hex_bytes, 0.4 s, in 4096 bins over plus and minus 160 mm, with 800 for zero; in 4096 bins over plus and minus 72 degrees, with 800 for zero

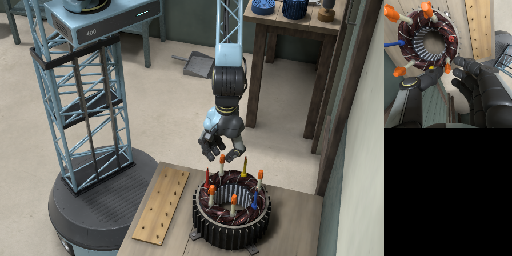R 101 1100 1074, 0 100 -1, -81 0 59, 21, tips 0 -23 176, 30 21 178, 0 21 178, -30 21 178. Base. Camera 2140, 0 68 73, 100 -1 0

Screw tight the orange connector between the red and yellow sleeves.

80B7FD7FC8007FE39BDCB800800800800800800800800800800800800800800800
